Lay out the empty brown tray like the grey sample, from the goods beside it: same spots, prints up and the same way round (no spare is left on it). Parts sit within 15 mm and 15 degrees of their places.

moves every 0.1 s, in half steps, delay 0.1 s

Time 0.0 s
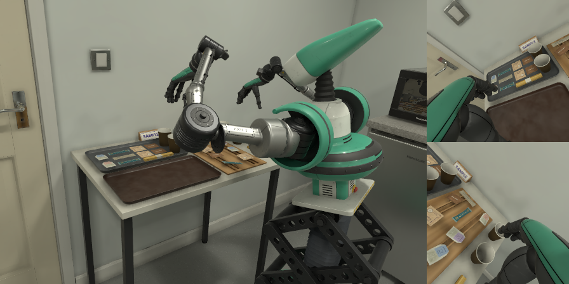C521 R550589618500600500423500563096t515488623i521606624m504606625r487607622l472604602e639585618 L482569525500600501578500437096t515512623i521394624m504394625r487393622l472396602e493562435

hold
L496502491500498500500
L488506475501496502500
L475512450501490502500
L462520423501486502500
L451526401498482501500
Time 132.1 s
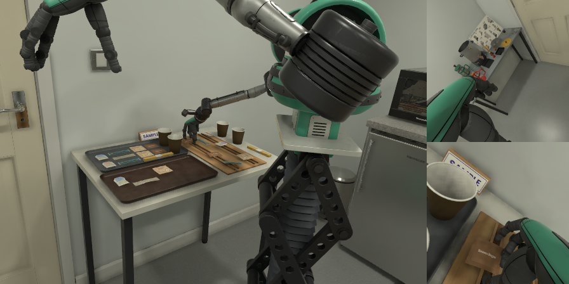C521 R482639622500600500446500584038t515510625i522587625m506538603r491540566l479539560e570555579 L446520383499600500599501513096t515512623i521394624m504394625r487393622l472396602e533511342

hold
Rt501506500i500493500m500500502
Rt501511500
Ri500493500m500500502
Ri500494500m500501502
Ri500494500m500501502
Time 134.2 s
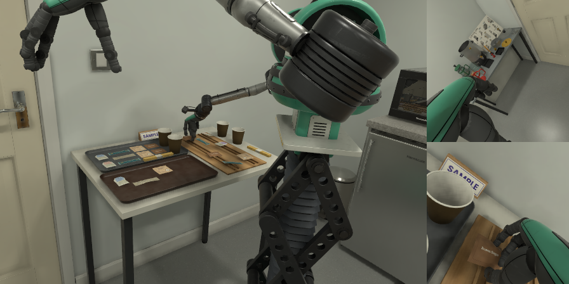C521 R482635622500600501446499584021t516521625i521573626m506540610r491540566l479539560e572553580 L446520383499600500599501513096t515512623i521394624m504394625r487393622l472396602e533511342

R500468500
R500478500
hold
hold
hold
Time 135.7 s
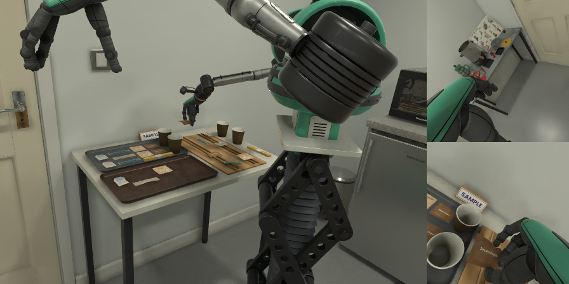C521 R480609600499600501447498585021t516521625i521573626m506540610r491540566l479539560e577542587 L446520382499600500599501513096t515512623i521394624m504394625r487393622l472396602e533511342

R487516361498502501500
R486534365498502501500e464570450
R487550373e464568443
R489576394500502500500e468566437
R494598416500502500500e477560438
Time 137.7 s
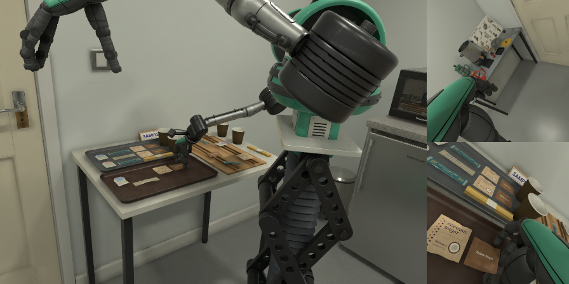C521 R476640554499600501450499587032t515512625i521577626m506540610r491540566l479539560e566570563 L446520383499600500599501513096t515512623i521394624m504394625r487393622l472396602e533511342

hold
hold
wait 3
R500496500t500497500i495503500m501497487
R500492500t500493500i495508500m501502467
R502478499i495507500
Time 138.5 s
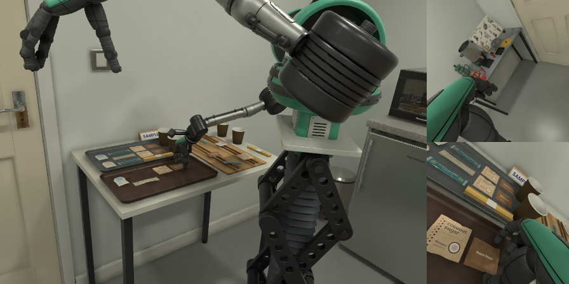C521 R476640554499600501450499587034t515511625i520582626m506539606r491540566l479539560e566570563 L446520383499600500599501513096t515512623i521394624m504394625r487393622l472396602e533511342

R502458499
R502428504
R504408516m499502497e506472536
R515416554e520452554
R526440597499498498500
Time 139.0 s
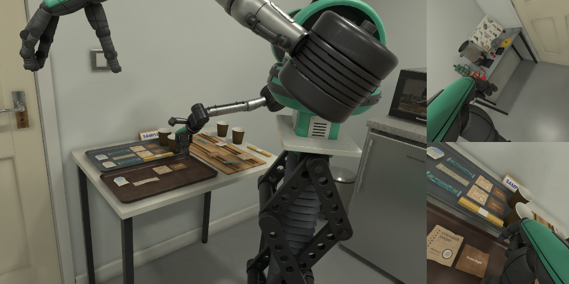C521 R477629555499600501450499587046t515505625i515589626m507542577r491540566l479539560e567567568 L446520382499600500599501513096t515512623i521394624m504394625r487393622l472396602e533511342

R537466628499496498500
R540482635500494500500
R540492635500494500500
R540496635500494500500e534402551
R540500635500494500500e523400545
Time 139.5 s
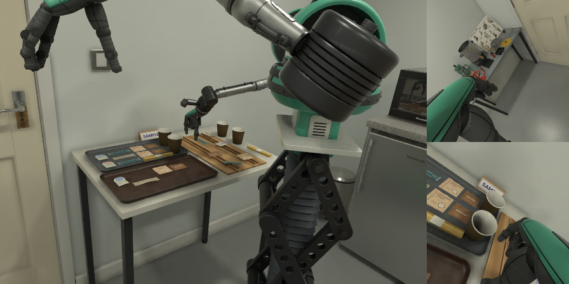C521 R484618581499600501448499585047t515505625i515589626m506544574r491540566l479539560e579547584 L446520383499600500599501513096t515512623i521394624m504394625r487393622l472396602e533511342

R540500635500494500500
R540502635500494500500
R537502634
R537510634500496500500
R538516631502494499500
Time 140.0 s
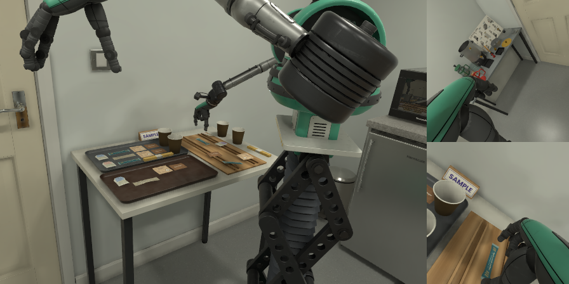C521 R494618618499600500443499582047t515505625i515589626m506544574r491540566l479539560e582525592 L446520383499600500599501513096t515512623i521394624m504394625r487393622l472396602e533511342

R534528622
R529538603503496501500
R516546567
R509544533500498500500
R501528508
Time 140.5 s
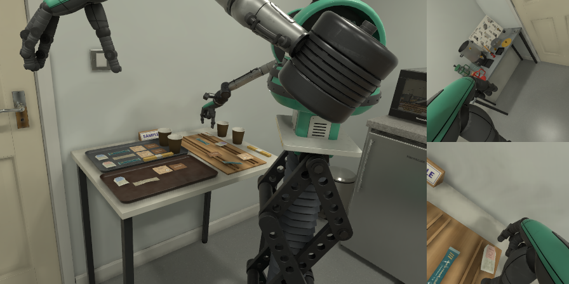C521 R502624645499600501440499580047t515505625i515589626m506544574r491540566l479539560e580531591 L446520383499600500599501513096t515512623i521394624m504394625r487393622l472396602e533511342

hold
hold
R499500498
hold
R499502509504500500500
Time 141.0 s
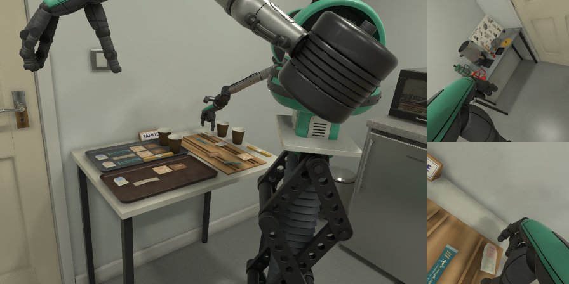C521 R503628647500600501439499579047t515505625i515589626m506544574r491540566l479539560e579536590 L446520382499600500599501513096t515512623i521394624m504394625r487393622l472396602e533511342

R499502524512500502500
R496502549521500498500
R494504576529502491500
R493518578530504488500
R493534561527504491500
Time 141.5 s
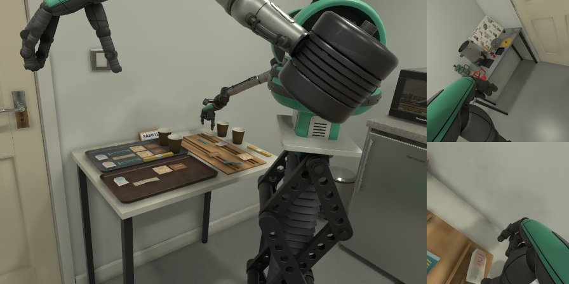C521 R502629657502599513440491579047t515505625i515589626m506544574r491540566l479539560e575542587 L446520382499600500599501513096t515512623i521394624m504394625r487393622l472396602e533511342

R495542535520502496500
R497538514
R500526504
R500512500
hold
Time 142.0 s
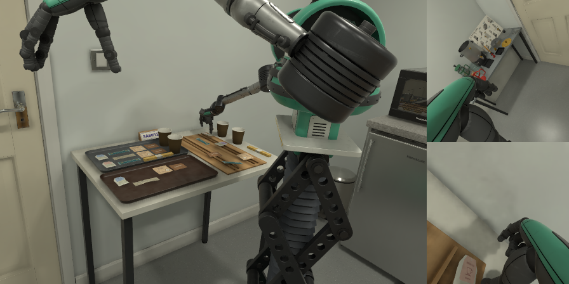C521 R502637666506596526441483579047t515505625i515589626m506544574r491540566l479539560e563552581 L446520383499600500599501513096t515512623i521394624m504394625r487393622l472396602e533511342

hold
R501502502
hold
R500502500
R495502493t501500500
R490502485
R483502479t502499500
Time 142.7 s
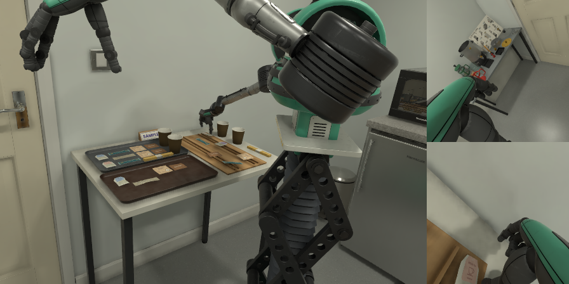C521 R501638665506596526441483579046t514505624i515589626m506544574r491540566l479539560e563552580 L446520382499600500599501513096t515512623i521394624m504394625r487393622l472396602e533511342

R482502477
R481502475
R483502479t503499500
R490502487
Rt503499500
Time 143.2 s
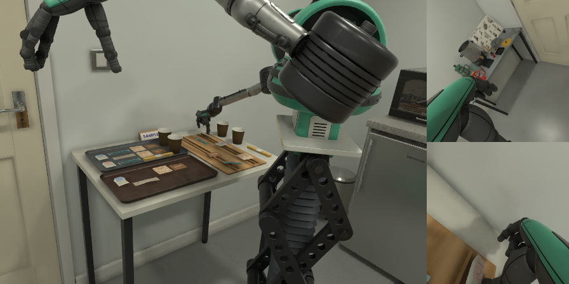C521 R497638660506596526441482578046t514505624i515589626m506544574r491540566l479539560e564554580 L446520382499600500599501513096t515512623i521394624m504394625r487393622l472396602e533511342

R501498502
R503490503t503498500
R505474502
R509460494495498504500t499500500
R520458468482498509500
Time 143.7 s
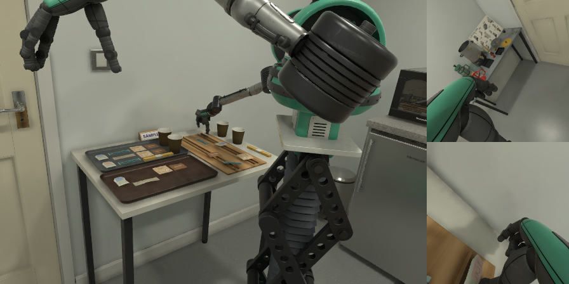C521 R497636660506596526441482578048t517504624i515589626m506544574r491540566l479539560e567552581 L446520383499600500599501513096t515512623i521394624m504394625r487393622l472396602e533511342

R531470442468496513500e570424541
R528484437463496509500e548424534
R521494450467498503500e521440524
R510498472480500499500
R504498490491500499500
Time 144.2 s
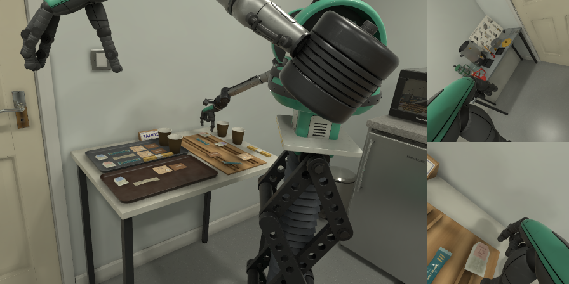C521 R502629649499600507439494579047t516504624i515589626m506544574r491540566l479539560e579538589 L446520383499600500599501513096t515512623i521394624m504394625r487393622l472396602e533511342

hold
hold
R500500500
hold
hold
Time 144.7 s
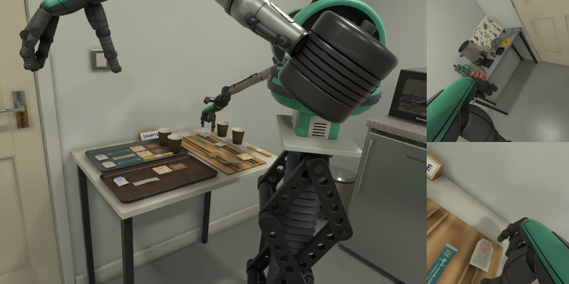C521 R503629647499600501439499580047t516504624i515589626m506544574r491540566l479539560e579536589 L446520383499600500599501513096t515512623i521394624m504394625r487393622l472396602e533511342

Ri505503499m500498502
Rm500499503
Ri505503500m500499503
Rm500499503
Rm500499503
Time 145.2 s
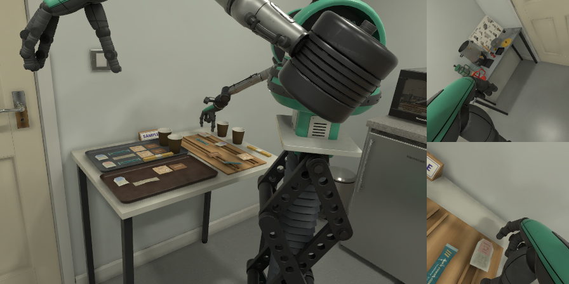C521 R503629647499600501439499580048t516504624i521592626m506542578r491540566l479539560e579536589 L446520383499600500599501513096t515512623i521394624m504394625r487393622l472396602e533511342

Rm500499503
Rm500499503
Rm500499503
Rm500499503
Rm500499503
Rm500499503
Rm500499503
Rm500499503
R508496493t500502500i494497500m500504489
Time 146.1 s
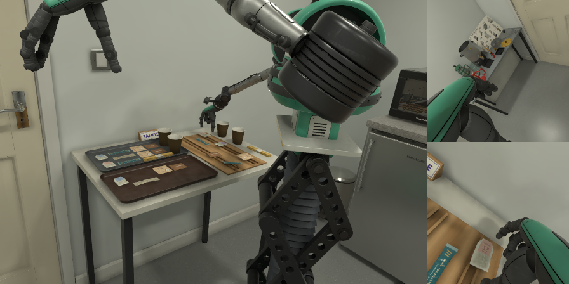C521 R503629647499600501439499580047t515504624i521592626m506539586r491540566l479539560e579536589 L446520383499600500599501513096t515512623i521394624m504394625r487393622l472396602e533511342

R520492479t500507500i495492500m501504487r500500499l500500499
R530490466t500501500i496498500l500499500
R534492460t500498500i499500500m500501498e512438514
R534496456r499500500e513448510
R533498454e530476501
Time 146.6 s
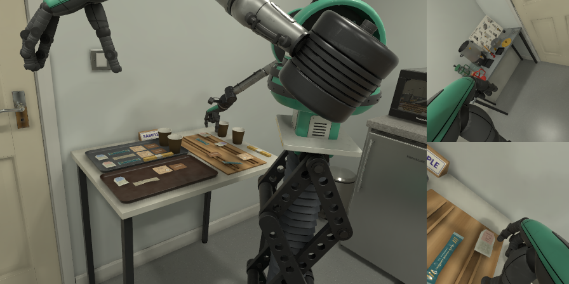C521 R508628640499600501439498579045t515506624i516589626m506543574r491540566l479539560e583527592 L446520383499600500599501513096t515512623i521394624m504394625r487393622l472396602e533511342

R534502452e557512486
R549502435e598548460
R568498408e634570426
R589498389e647582393
R590496381e636580367
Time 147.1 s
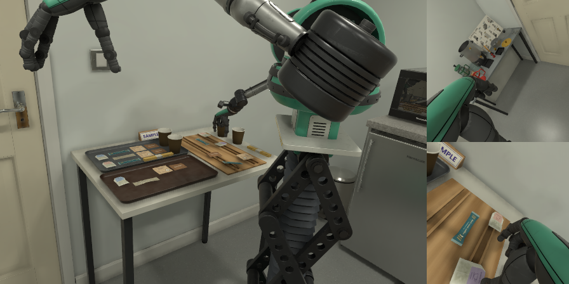C521 R518628626499600501439499579046t516505624i515589626m506543575r490540566l479539560e602532584 L446520383499600500599501513096t515512623i521394624m504394625r487393622l472396602e533511342

R589498378e616572345
R587502378e598560326
R582502383e575544318
R576504389498500501500e556518330
R560506409e541488384
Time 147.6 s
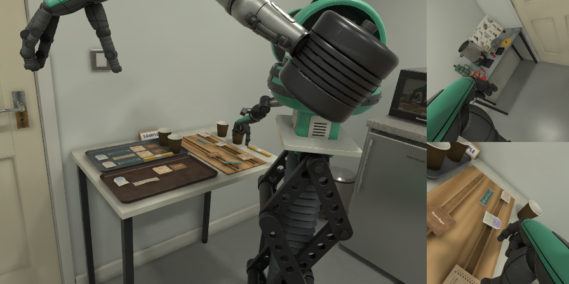C521 R542627597500600502440498580046t516505624i515589626m506543575r490540566l479539560e630548546 L446520383499600500599501513096t515512623i521394624m504394625r487393622l472396602e533511342

R543510435e528474435
R522510465e515482472
R509506485
hold
hold
